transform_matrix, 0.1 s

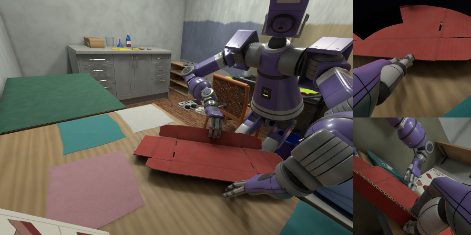R 437 37 28, 35 44 -83, 46 69 56, 0, tips 16 40 124, 21 53 126, 4 52 124, -13 49 122. L 591 342 32, -4 34 -94, 0 94 34, 30, tips 56 -104 75, 27 -144 97, 4 -153 102, -17 -144 100. Base. Camera 934 393 406, -54 -70 -46, -81 57 8
right matrix: -0.818 0.460 0.345 0.437 0.574 0.690 0.440 0.037 -0.036 0.558 -0.829 0.028; gripper: 0.000; thumb: 0.016 0.040 0.124; index: 0.021 0.053 0.126; middle: 0.004 0.052 0.124; ring: -0.013 0.049 0.122
left matrix: -0.999 -0.003 -0.040 0.591 -0.016 0.940 0.341 0.342 0.037 0.341 -0.939 0.032; gripper: 0.030; thumb: 0.056 -0.104 0.075; index: 0.027 -0.144 0.097; middle: 0.004 -0.153 0.102; ring: -0.017 -0.144 0.100
base: 0.000 0.000 0.000

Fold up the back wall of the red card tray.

right matrix: -0.817 0.465 0.342 0.437 0.576 0.691 0.436 0.037 -0.033 0.553 -0.832 0.025; gripper: 0.001; thumb: 0.017 0.066 0.112; index: 0.019 0.036 0.119; middle: 0.005 0.045 0.121; ring: -0.012 0.045 0.120
left matrix: -0.999 -0.004 -0.040 0.591 -0.017 0.940 0.340 0.331 0.037 0.340 -0.940 0.032; index: 0.027 -0.143 0.097; middle: 0.004 -0.153 0.101; ring: -0.017 -0.146 0.097
